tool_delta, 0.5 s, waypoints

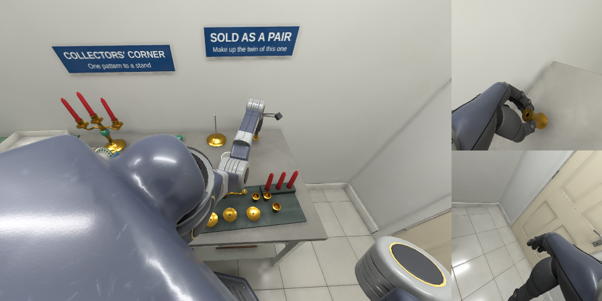R 492 471 -151, 0 100 0, 82 0 57, 96, tips 15 -12 123, 21 106 124, 4 106 125, -13 107 122, -28 104 102. L 171 574 701, 0 100 1, -30 0 -95, 14, tips 15 -30 124, 24 -60 126, 7 -59 125, -10 -40 62, -21 -39 56. Base. Head 55 46. Camera 663, 0 72 69, 100 0 0

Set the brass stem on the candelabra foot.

R500500500500500500500 L416518423500500493486t501489497i499507498m499505498r500499496l500499496 B500500500
